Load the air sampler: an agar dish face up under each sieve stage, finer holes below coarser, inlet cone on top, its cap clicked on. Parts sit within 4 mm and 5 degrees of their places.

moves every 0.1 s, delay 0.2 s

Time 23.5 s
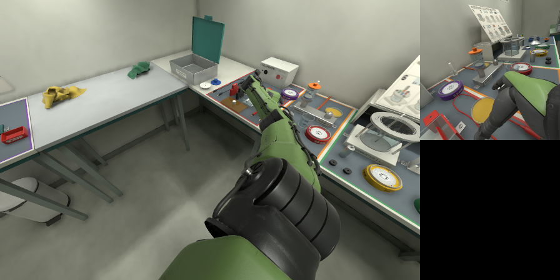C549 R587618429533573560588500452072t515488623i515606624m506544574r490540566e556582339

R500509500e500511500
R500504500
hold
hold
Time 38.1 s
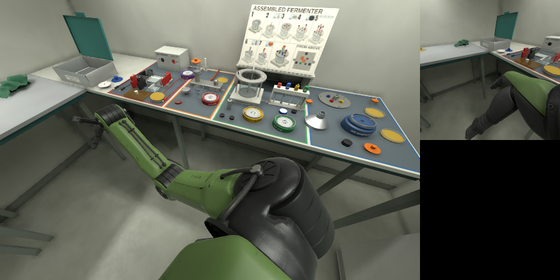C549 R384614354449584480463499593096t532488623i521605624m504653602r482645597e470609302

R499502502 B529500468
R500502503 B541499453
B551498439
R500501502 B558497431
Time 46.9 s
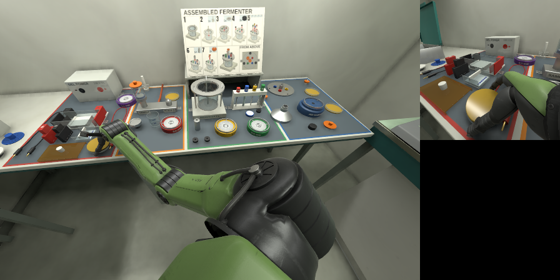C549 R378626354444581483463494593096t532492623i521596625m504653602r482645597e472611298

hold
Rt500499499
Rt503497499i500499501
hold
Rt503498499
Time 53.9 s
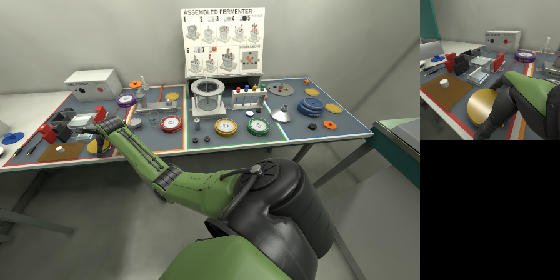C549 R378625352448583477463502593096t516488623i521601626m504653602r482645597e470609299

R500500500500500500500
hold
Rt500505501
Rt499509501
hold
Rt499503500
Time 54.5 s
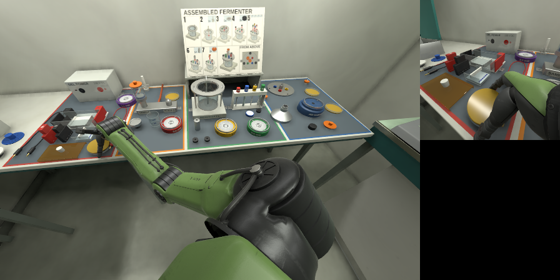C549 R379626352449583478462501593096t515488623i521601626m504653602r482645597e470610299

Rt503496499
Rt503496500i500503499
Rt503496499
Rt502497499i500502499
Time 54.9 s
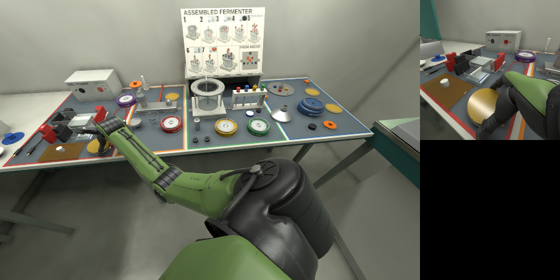C549 R379626352449583478462501593096t515494624i521601626m504653602r482645597e470609299

Rt499501500
Rt500502501
hold
Rt500502501
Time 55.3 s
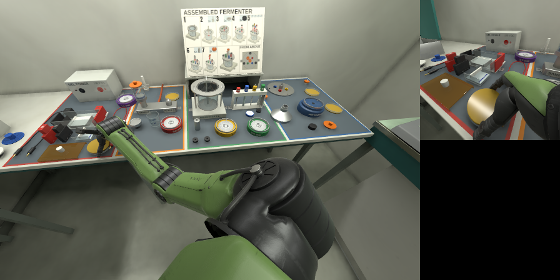C549 R379626352449583478462501593096t518490623i521600626m504653602r482645597e470609299

Rt497502500
Ri501506498
hold
Rt501499500
Rt502499500i500506498
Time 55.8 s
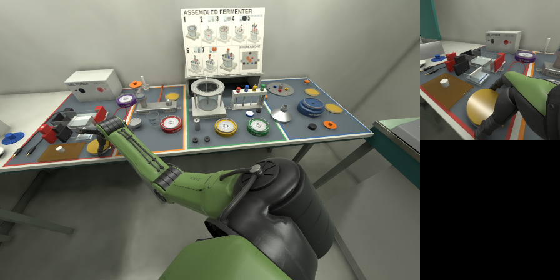C549 R379626352449583478462501593096t516493624i521600626m504653602r482645597e470609299

Ri500506498
Rt499500500i500506498
Rt499500500i500502499
hold
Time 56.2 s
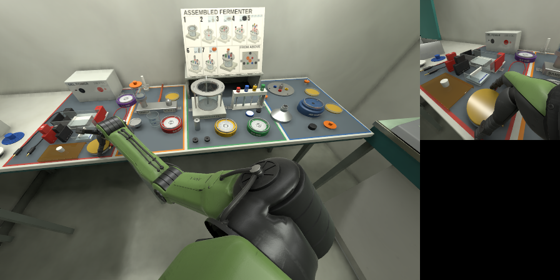C549 R379626352449583478462501593096t517493624i522605624m504653602r482645597e470609299

Ri500498500
Ri500496501
Ri500494501
Ri500493501
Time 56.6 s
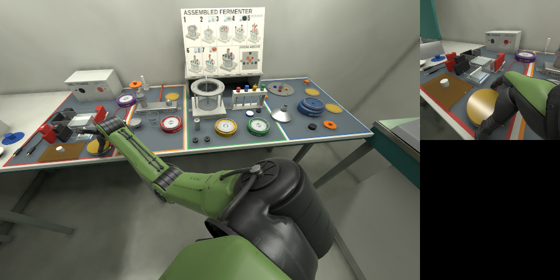C549 R379626352449583478462501593096t516492624i522606624m504653602r482645597e470609299

Ri500494501
Ri500494501
hold
R499499499
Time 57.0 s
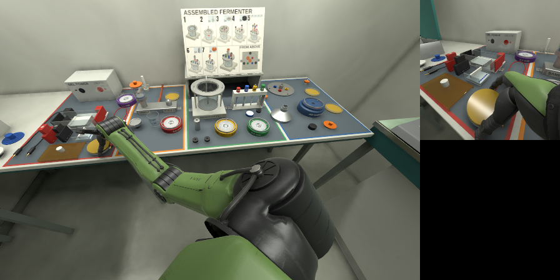C549 R379626352449583478462501593096t516493624i522598625m504653602r482645597e470609299

hold
R499499500i499499500
R499499500t500501500
hold
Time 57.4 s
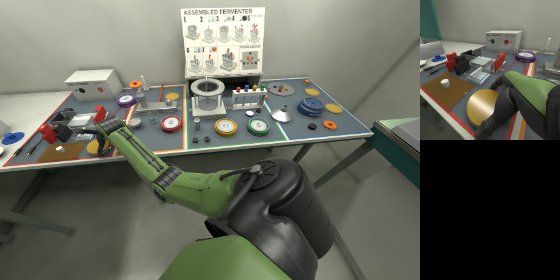C549 R378625352449583478462501592096t516493624i522595626m504653602r482645597e470609299

R500499499
R500499499t501500500
Rt502500500
Rt502499500
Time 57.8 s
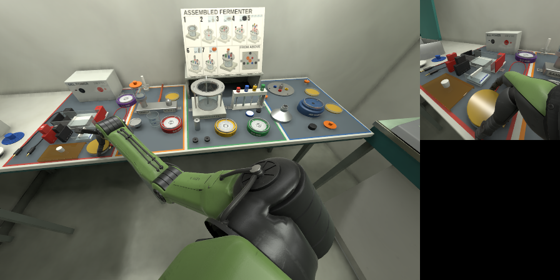C549 R378625352449583478462501592096t516493624i521594626m504653602r482645597e470609299

hold
hold
Rt499500500i500496500
hold
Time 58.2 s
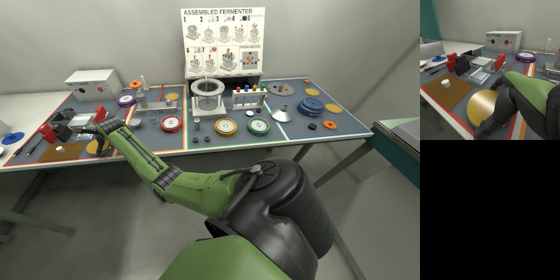C549 R378625352449583477462502592096t518492624i521594626m504653602r482645597e470609299

Rt499501500
Rt503498499i501497499
Ri501496499
Rt501498500i501496500
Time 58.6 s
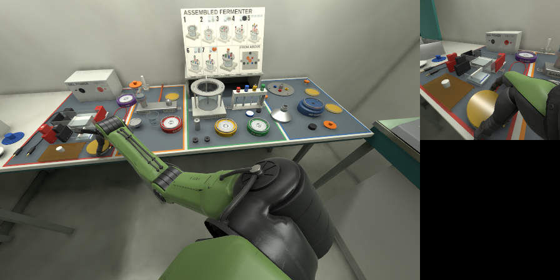C549 R378625352449583477462502592096t517492623i521592625m504653602r482645597e470609299

Rt500499500i500496501
Rt499500500
Rt498500500i499497502
Ri498497502
Rt498500500
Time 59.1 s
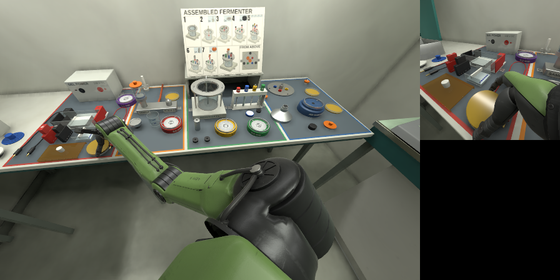C549 R378625352449583477462502592096t519490623i522590625m504653602r482645597e470609299

Ri499498500
Ri500504499
R500500500i501506498
R499497500i502506498
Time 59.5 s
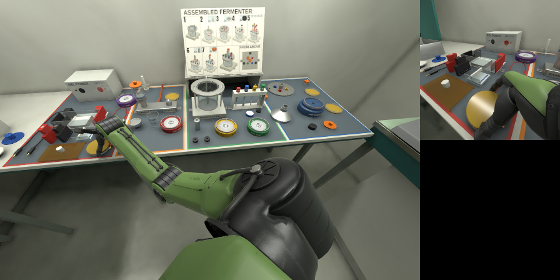C549 R378625352448583478462501592096t517490623i520590627m504653602r482645597e470609299

R499493500i501501499
R500491500i500496500
R500490499
R500490500i500496501
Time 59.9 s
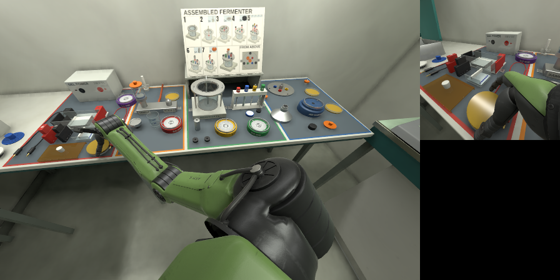C549 R378624352449583477462502592096t516490623i522596625m504653602r482645597e470609299

R500491500
R500495500i500499500
hold
hold
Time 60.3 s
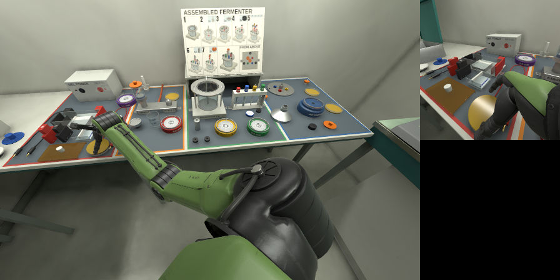C549 R378620352449583477462502592096t516490623i521591626m504653602r482645597e469608300

hold
Ri500504500
Ri500503501
hold
Ri500503500
Ri500505500
Ri500505499
hold
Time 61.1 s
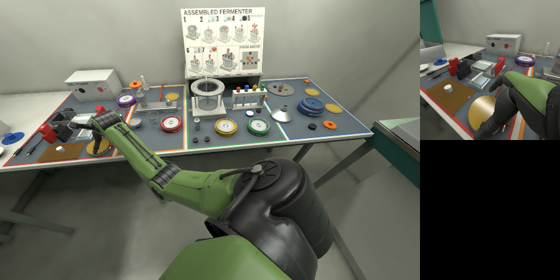C549 R378619352449583477462502592096t516490623i521594626m504653602r482645597e469607300

hold
Ri500501500
hold
hold
R500502499500500500500
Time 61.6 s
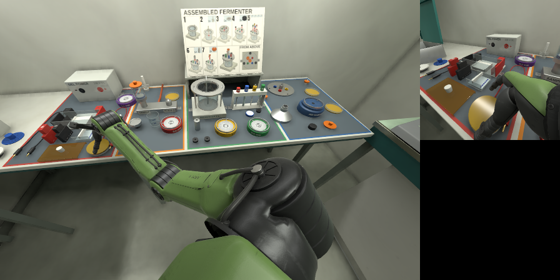C549 R378619352449583477462502592096t516490623i521600625m504653602r482645597e469607300

R499505498
R499507498500499500500
R499508499
R500508500
R500507500500500500500
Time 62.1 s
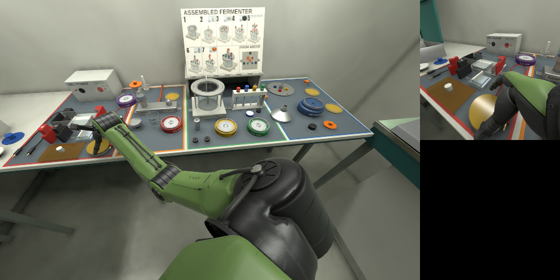C549 R378621351449583477461502592096t516490623i521600625m504653602r482645597e469608300

R500506500
R500505500
R500503500
hold
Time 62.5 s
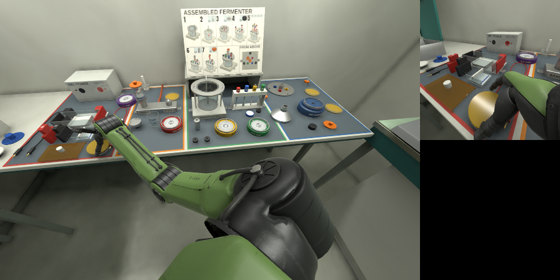C549 R378624351449583477461501592096t516490623i521600625m504653602r482645597e469609299

hold
Rt500499500i500497500
Rt498503501i500491502
Rt498505501i500491501
Rt497506502i500492501
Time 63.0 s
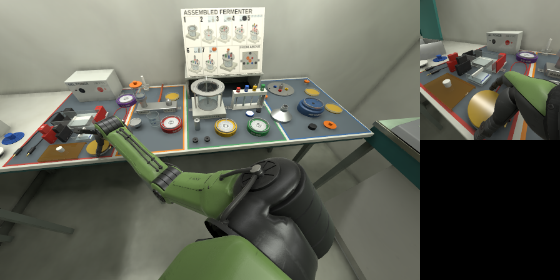C549 R378625351449583477461502592096t516490623i521598626m504653602r482645597e470609299

Rt500502501
Rt504497499i500494500
Rt508496499i500492500
Rt506497499i500493500
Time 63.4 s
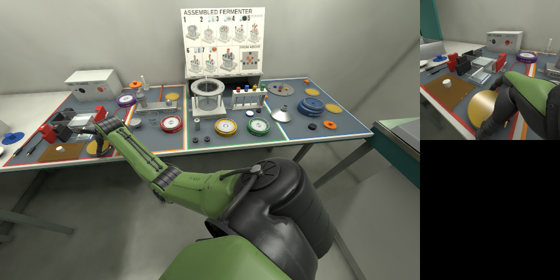C549 R378625351449583477461501592096t514492624i521592627m504653602r482645597e470609299

Rt500499499
Rt494500500
Rt493501500
hold
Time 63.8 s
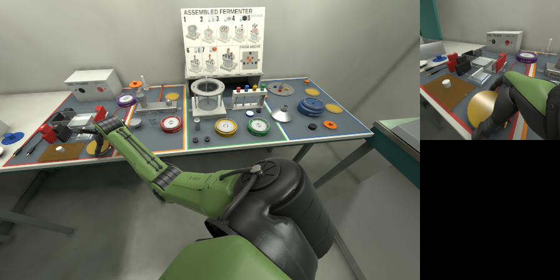C549 R378625352449583477461501592096t519489623i522590626m504653602r482645597e470609299

hold
Rt499500500
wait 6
R501497498
R501494498
R500492498
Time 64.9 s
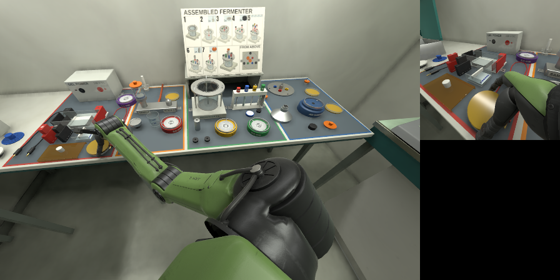C549 R378625352449583477461501592096t513490623i522590626m504653602r482645597e470609299

R500490499t503500500
R500491500t505500500i500497500
R500492500t501501500
Rt498501500
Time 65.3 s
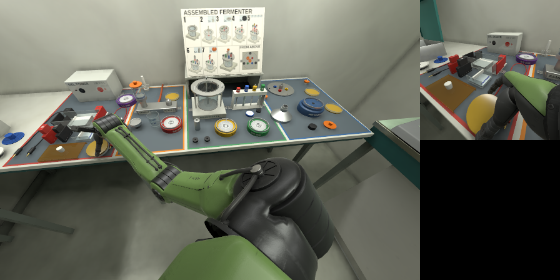C549 R378622351449583477461502592096t513489623i521585626m504653602r482645597e469608299

hold
R500500500t498500500
hold
Rt503500500
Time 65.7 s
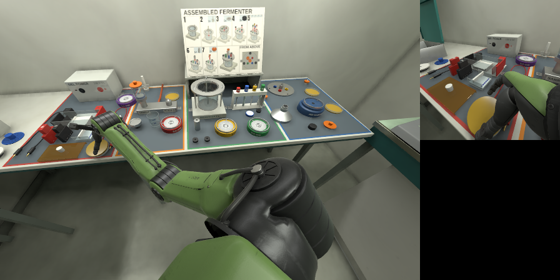C549 R378620351449583477461502592096t513490623i521583626m504653602r482645597e469608300

Rt503502501
hold
Rt501502501
Rt500502501
Rt499502500
hold
Rt499501500
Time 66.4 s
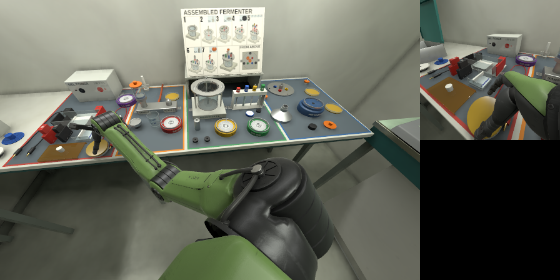C549 R378620351449583477461502592096t516493624i521583626m504653602r482645597e469607300

Rt501499500
Rt502499500
Rt501499500
Rt499500500
hold
hold
Rt499500500
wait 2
Rt499502500
Rt499502500
hold
Rt501500500
Rt502499500
hold
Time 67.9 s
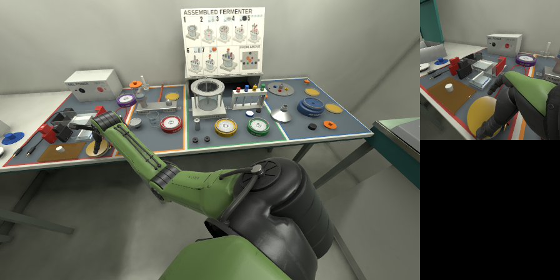C549 R378620351449583477461502592096t515494624i521583626m504653602r482645597e469608300

hold
hold
Rt499500500
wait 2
Ri499510500
Ri499507500
Ri499506500
Ri500504500
hold
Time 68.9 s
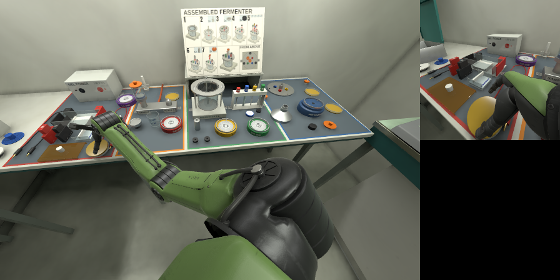C549 R378620351449583477461502592096t515494624i521590627m504653602r482645597e469608300

Ri500504500
Ri500504500
Ri500504500
Ri500505499
Ri500505499
hold
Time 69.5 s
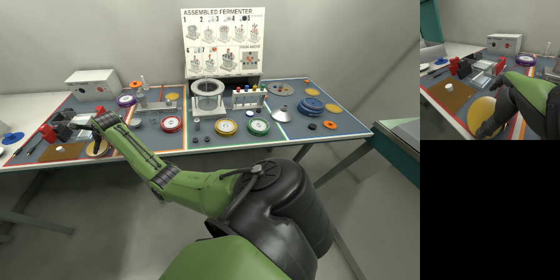C549 R378620351449583477461502592096t515494624i521599626m504653602r482645597e469608300

Rt501500500
R500500499500500501500
R500500497502500504500
R500500495503501507500
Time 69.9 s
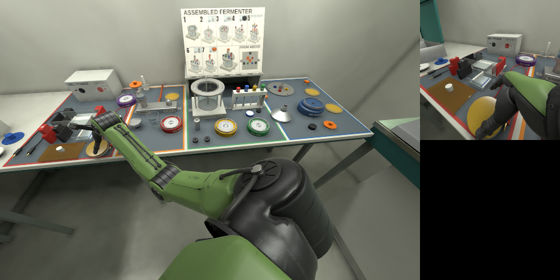C549 R378620351449583477461501592096t515493624i521602625m504653602r482645597e469608300

R502500493504502510500
R503499492504502510500
R503499493503502509500
R502498495502502507500
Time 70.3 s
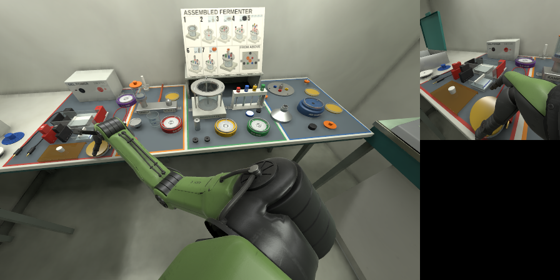C549 R378620349439577482463493593096t515493624i521603625m504653602r482645597e471612296

R501499497501501504500
hold
hold
hold
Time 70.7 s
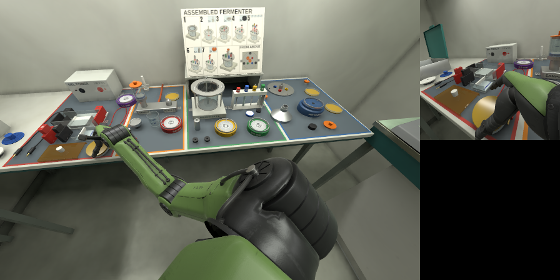C549 R378619348433573485466488593096t515493624i521603625m504653602r482645597e475617292

R501502499500500501500
R501505499500501501500
R501507499499501501500
R501507500499501501500
R500507500
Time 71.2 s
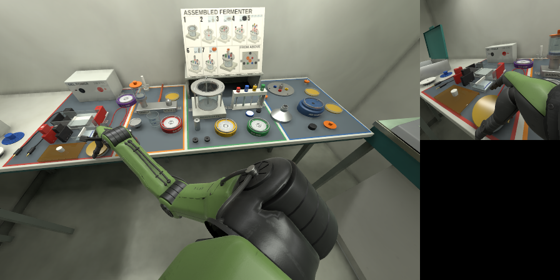C549 R379620348432572485466488593096t515493624i521603625m504653602r482645597e475617291

R500507501
R500506501
R500504501
R500502500
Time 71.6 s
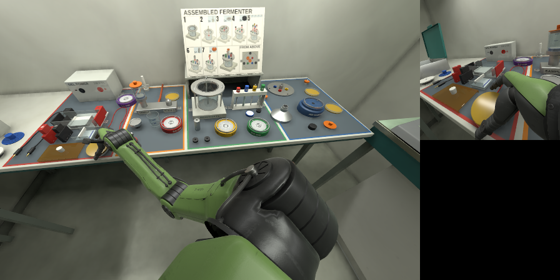C549 R379623348431571485467488594096t515493624i521603625m504653602r482645597e476618290

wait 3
Ri501500500
Ri501487503
hold
Ri500488502
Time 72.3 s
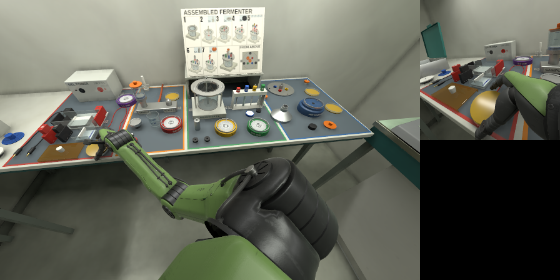C549 R379624348431571485467488594096t515493624i521603625m504653602r482645597e476618290

Ri500489501
Ri499486501
Ri499486501
Ri499486501
